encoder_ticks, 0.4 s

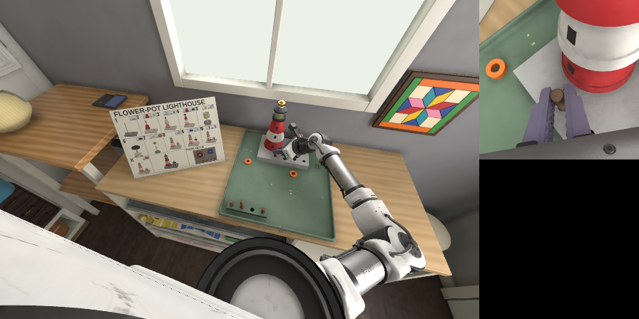R joints 59 67 -91 91 -85 55 -42, 824 40 74, 28 63 -72, 91 -41 -1, 13. Torso joints 672. Base. Camera 241 24 697, 60 20 -78, 32 -95 0
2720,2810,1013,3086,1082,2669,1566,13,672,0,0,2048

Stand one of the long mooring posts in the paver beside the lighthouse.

2722,2807,1012,3087,1080,2665,1563,23,671,0,0,2048
